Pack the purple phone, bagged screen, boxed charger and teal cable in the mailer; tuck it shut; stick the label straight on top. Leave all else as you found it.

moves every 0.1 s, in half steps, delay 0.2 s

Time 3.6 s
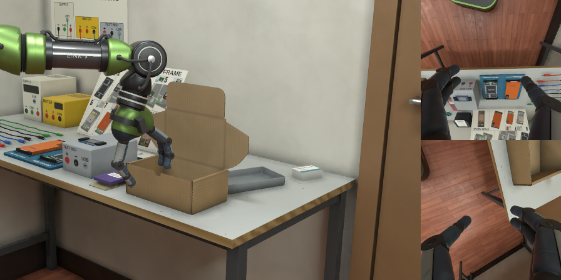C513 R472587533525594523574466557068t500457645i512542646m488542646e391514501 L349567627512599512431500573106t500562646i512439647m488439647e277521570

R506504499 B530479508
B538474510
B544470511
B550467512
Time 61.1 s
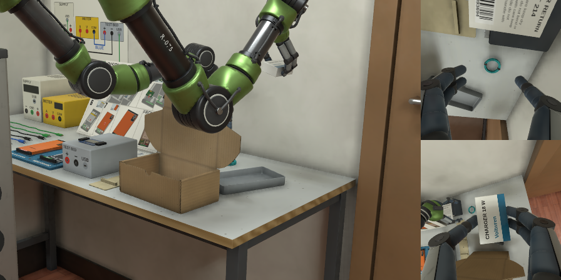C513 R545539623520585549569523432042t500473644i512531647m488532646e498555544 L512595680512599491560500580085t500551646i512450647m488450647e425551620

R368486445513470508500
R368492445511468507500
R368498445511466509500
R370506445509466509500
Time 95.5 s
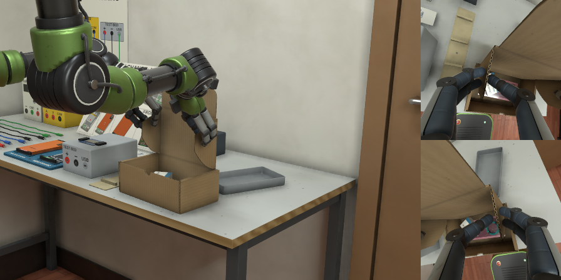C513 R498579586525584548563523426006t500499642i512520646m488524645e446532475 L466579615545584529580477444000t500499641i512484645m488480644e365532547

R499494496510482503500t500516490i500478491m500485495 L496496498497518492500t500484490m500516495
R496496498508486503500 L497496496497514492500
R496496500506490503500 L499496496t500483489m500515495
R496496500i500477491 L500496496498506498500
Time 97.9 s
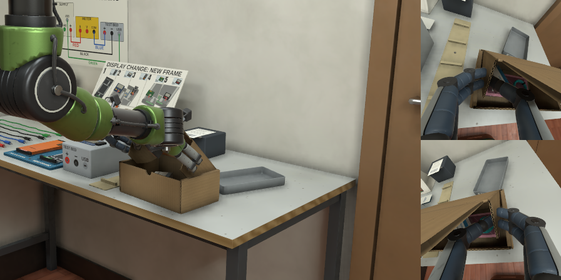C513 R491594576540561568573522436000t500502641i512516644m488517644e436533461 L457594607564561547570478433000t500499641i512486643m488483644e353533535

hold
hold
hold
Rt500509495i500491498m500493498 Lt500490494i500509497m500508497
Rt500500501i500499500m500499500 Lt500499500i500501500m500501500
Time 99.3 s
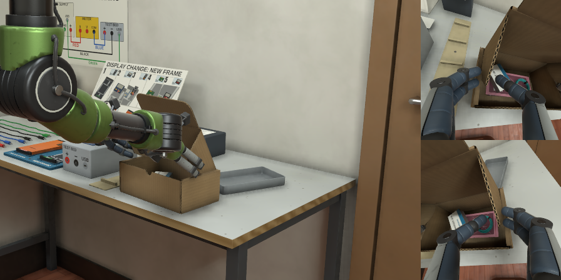C513 R491595576541561568574522436029t500482644i512527646m488529646e436533461 L457595606564561547570478432029t500518644i512474646m488472646e352533535

R501496474500498500500i500494500 L478492499m500505500
R501490460i500494500m500503501 L462486495
R498482449t500499500m500498500 L453480490498498500500
R491476446500500502500i500498500m500494500 L450474484
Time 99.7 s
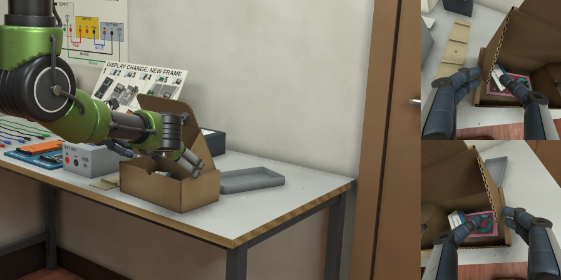C513 R491595575541561568574522436035t500477645i512527647m488532647e435533460 L455595606564561547570478432031t500523645i512476647m488475647e352533534

R482468447497500506500m500492500 L450468478496500501500
R490466450495498509500m500493500 L451468486491502505500
R508472451494494513500 L451472504487506504500
R530480453494492515500 L453478524485508506500
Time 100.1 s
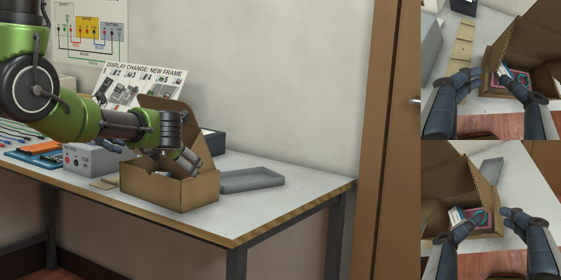C513 R490591567540561568574522437032t500476645i512523647m488528647e430532454 L448591604564562546571477433030t500524646i512477647m488477647e347532528

R543486459494490515500m500499500 L456482533483510506500
R558492473494490513500 L471474537485510504500
R570498491495488507500 L494462535488510502500
R585502511498486504500 L517444538490512501500
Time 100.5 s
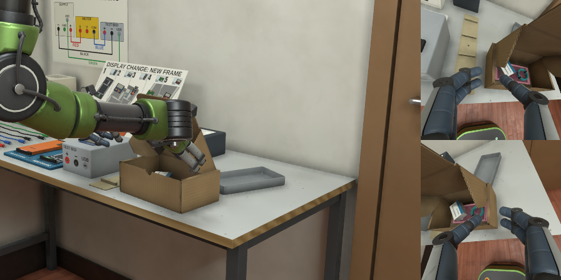C513 R494587558531567567575527439030t500476645i512523647m488524647e427532457 L439587607564567537568473432030t500524646i512477647m488477647e349532527

R601506527498484502500 L538424547492516501500
R600506541498484504500 L550410553492520501500
R580506552495486505500 L556402553490520501500
R546502568491488511500 L555410541490520501500
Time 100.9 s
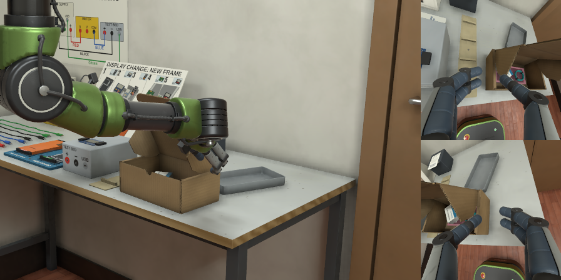C513 R506588560524569569578528444030t500476645i512523647m488523647e437533465 L441579612566570530564470429030t500524646i512477647m488477647e353533534

R509498588486488516500 L552424519488518500500
R483494607483488520500 L552440488486516500500
R467494621481488524500 L556454457482514500500
R460494626479490526500 L563464433480514501500
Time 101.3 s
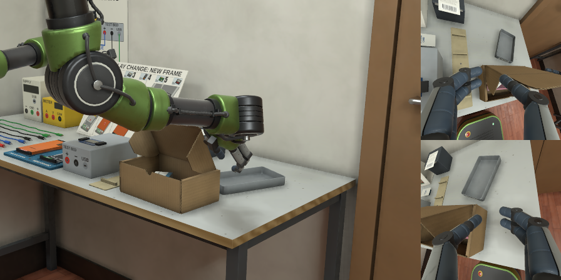C513 R516589570515573567581530449030t500476645i512523647m488523647e453532476 L450565620568571518556466424030t500524646i512477647m488477647e360532548

R456496628479490526500 L567472418478514501500
R449498621481492524500 L572472410478514501500
R440504605486494518500 L572472408476514501500
R431508588490496513500 L565474413477514503500
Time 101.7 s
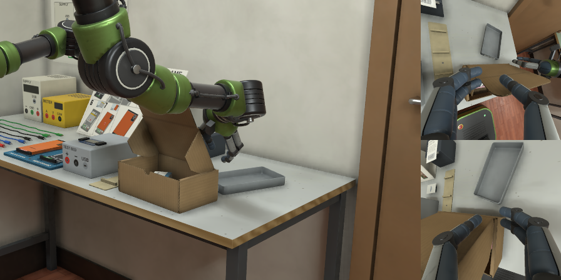C513 R510589591500581558579536450030t500476645i512523647m488523647e464526491 L461558611568573504550458424030t500524646i512477647m488477647e364531551

R422512573495498507500 L554478426480512501500
R424512561498498504500 L537482446486508500500
R431512552498500502500 L520490468
R449508538
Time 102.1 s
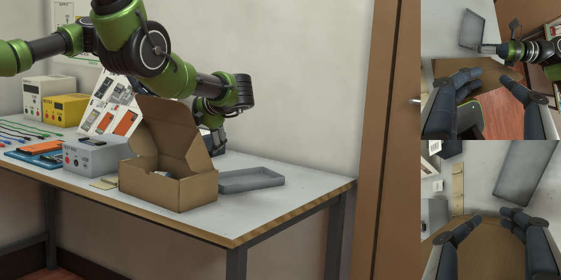C513 R497591608491585552577539450030t500476645i512523647m488523647e467520506 L473554595567574488545448427030t500524646i512477647m488477647e369531552

R469504520500500502500
hold
hold
hold
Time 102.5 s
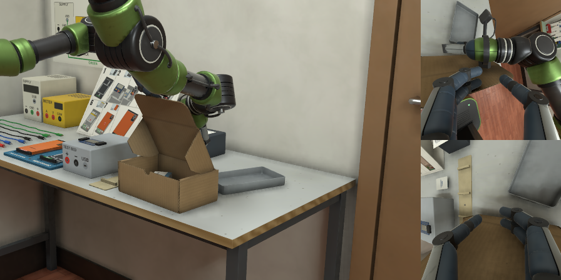C513 R489593614490585551577539450030t500476645i512523647m488523647e466519509 L475553593567573486544447428030t500524646i512477647m488477647e369531552

hold
R498498498
hold
hold
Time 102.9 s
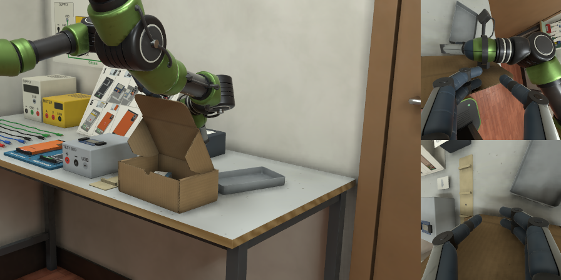C513 R489593615489585551577540450030t500476645i512523647m488523647e466518509 L475553593567573486544447428030t500524646i512477647m488477647e369531552

R499498496 Lm500501500
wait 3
R493506495502500498500 L486510486t500504500i500497500m500496500
R489514493502500496500 L473520476500502500500t500513500i500488500m500486500
R483520490504500497500 L460532465t500514500i500487500m500482500
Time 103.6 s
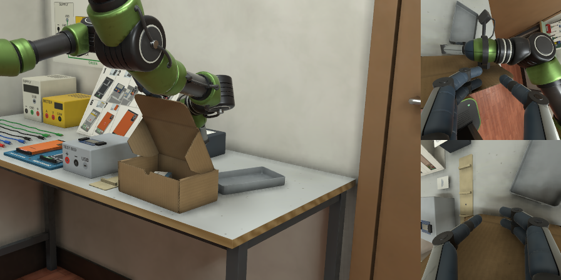C513 R489593614489585551577540450030t500476645i512523647m488523647e466519509 L475553593567573486544447428029t500524646i512477647m488477647e369531552

R483518490504500497500 L456534462m500483499
R487514492 L455546458493500505500t500504500m500488499
L457558456489500511500
L461570459486500514500
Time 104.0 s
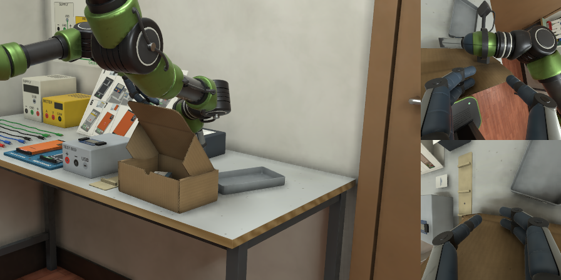C513 R487596613491584553578539451030t500476645i512523647m488523647e464520507 L469558587566573485543446427058t500537646i512465647m488461646e363532546

L463578459484500514500m500498500
L465582461484500514500m500499500
L468584464486500514500m500500501
L470586468486500514500m500502501
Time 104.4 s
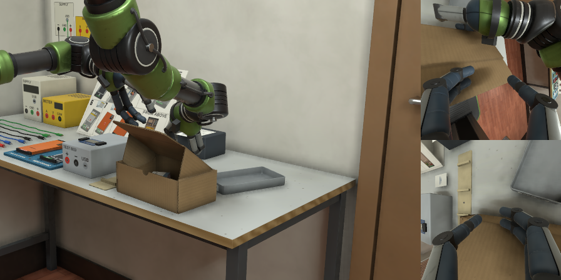C513 R486596613491584553578539451030t500476645i512523647m488523647e464520507 L463568581562576480547445431060t500538646i512464647m488458646e360533543

L471588470486500514500m500502501
L473586472484500514500m500503501
L477584475486500512500m500502500
L479580477
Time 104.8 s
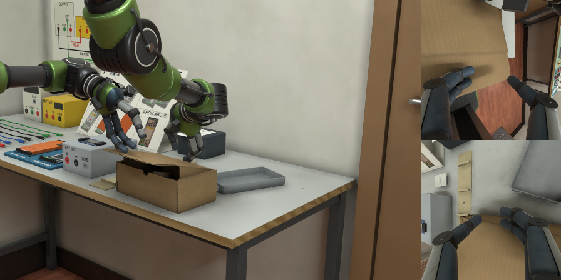C513 R486596613491584553578539451030t500476645i512523647m488523647e464520507 L458583576556579474551443436059t500538646i512464647m488460646e359533541

L482576480
L488574484
L493574491500500502500
L499572496i500493501
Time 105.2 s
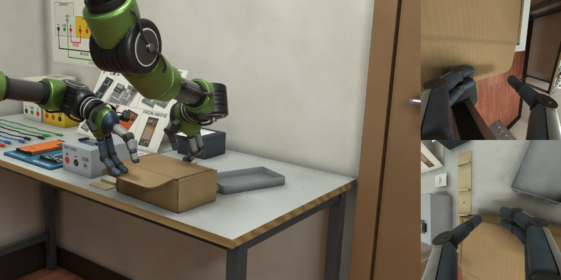C513 R486596613491584553578539451030t500476645i512523647m488523647e464520507 L455596572552580469554442439056t500538646i512466646m488464646e359533542

L504564502i500491501m500501500
L506544503i500489502
Li500489502
Li500491501
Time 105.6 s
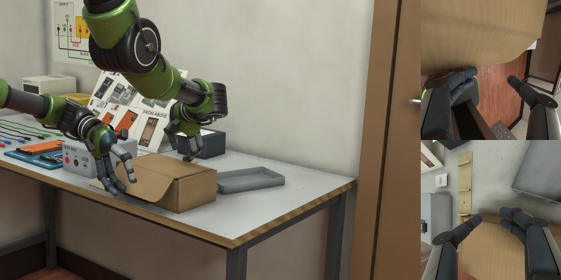C513 R486596613491584554578539451030t500476645i512523647m488523647e464520507 L454608571551580469554442439055t500538646i512469645m488463646e362532545

hold
hold
R498494500 Li500498500
R498494502 L503494504i500499500
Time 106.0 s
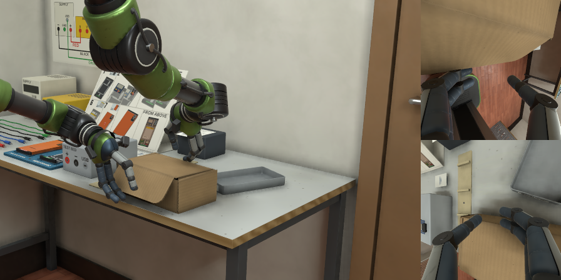C513 R486596613491584553578539451030t500476645i512523647m488523647e464520507 L454611571551580469555442440059t500538646i512460647m488463646e364532546

R500500504 L510482513500494498500i500500499
R501510504 L520468521500490498500i500501499
R501512504 L527456526500484498500i500502500
L531448528500480498500i500504500
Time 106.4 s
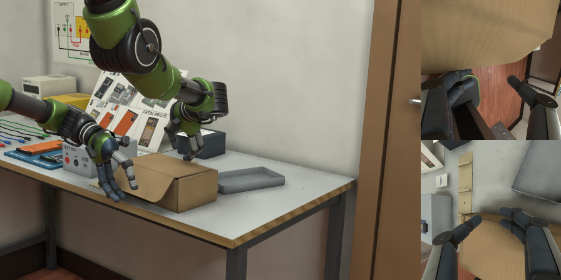C513 R487596614491584553578539451030t500476645i512523647m488523647e464520508 L454611572551580469555442440060t500538646i512458647m488463646e364532546

L531442528500476498500i500504500
Rm500503502 L529440528502474500500i500505500
Rm500504502 L529440528502472500500i500505500
Rm500505502 L529444526502470498500i500505500
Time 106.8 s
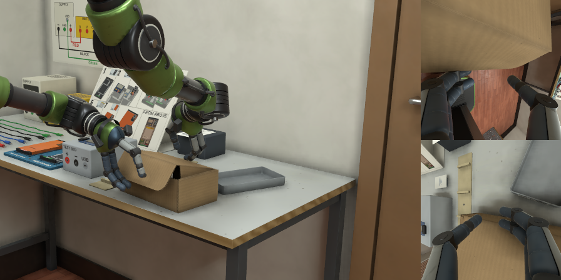C513 R487596614492584554578539451029t500476645i512523647m488520645e465518510 L458604576554580474561442447059t500538646i512459647m488463646e362532544

L531456528500468498500i500505500
Rm500506503 L529470526500470498500
L520484519500478498500
Rm500507503 L513492512i500501500
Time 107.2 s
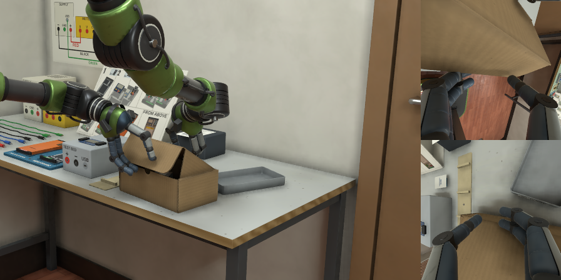C513 R487596614492584553578539451029t500476645i512523647m488520645e466518510 L463595580557580484570442458058t500538646i512463647m488463646e359533541

Li500498500
R495508495
Rm500508503
hold
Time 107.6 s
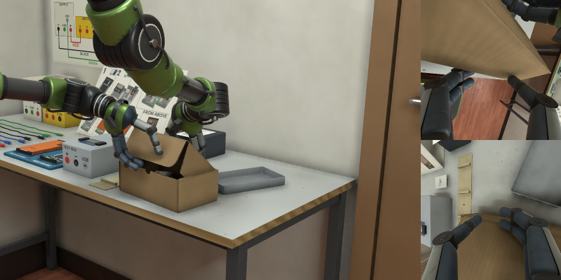C513 R487596615492584553578539451029t500476645i512523647m488521646e466518510 L466593582559580490573442464057t500538646i512465647m488463646e358533540

Rm500509503 L501502504500492500500
L503508510496480501500
L503512508494468503500
Rm500510502 L504514502492458503500t500499499
